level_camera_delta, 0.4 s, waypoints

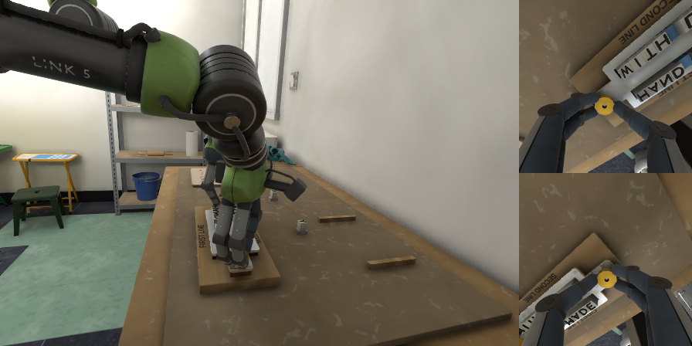R -13 219 347, -1 100 -1, -34 -2 -94, 19, tips 0 -19 145, 12 17 146, -12 18 146. L -73 220 565, 1 100 1, -50 1 -86, 18, tips 0 18 144, 12 -17 145, -12 -17 146. Base. Camera 1080, 2 27 96, 100 -7 0

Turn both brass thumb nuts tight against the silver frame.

R501500501502553498485t500510496i500494498m500493498 L499499500500554502485t500493498i500503500m500505499 B500500500
